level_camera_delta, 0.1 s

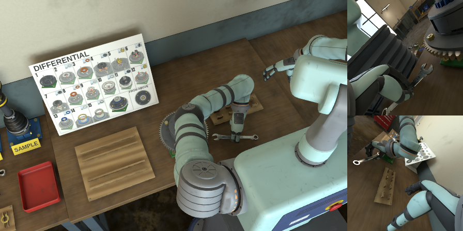R 383 1027 787, -1 100 0, -99 -1 15, 81, tips 13 -8 104, 18 86 105, 4 86 105. L 209 1132 597, -2 100 -8, 3 8 100, 10, tips 14 -28 104, 17 -50 104, 4 -51 105. Base. Camera 1180, -1 85 52, 100 1 0

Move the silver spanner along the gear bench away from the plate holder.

R500500500500500500499t500500501i500500500m500500500 L500475499500499500490t501494498i500505498m500502500 B500500500
